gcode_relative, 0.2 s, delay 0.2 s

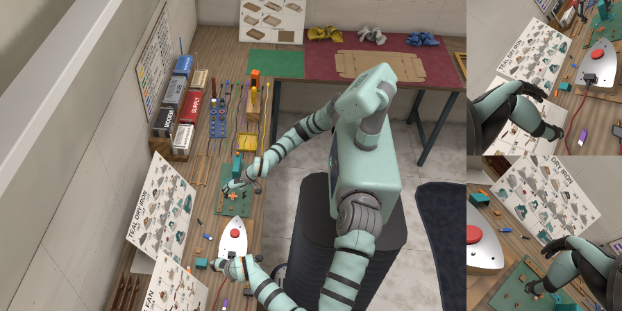R 407 -113 139, 0 1 -100, 100 1 0, 58, tips 13 4 105, 20 74 105, 6 74 105. L 399 259 193, 0 0 -100, -87 50 0, 60, tips 12 -3 104, 20 -76 105, 6 -76 105. Base. Camera 275 881 1487, 9 -67 -74, -99 -12 -1

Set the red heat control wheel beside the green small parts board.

T1 G91 G1 X-4.3 Y45.0 Z0.3 A-0.3 B0.1 C-0.1 S57.9
T2 G91 G1 X-0.1 Y0.3 Z0.0
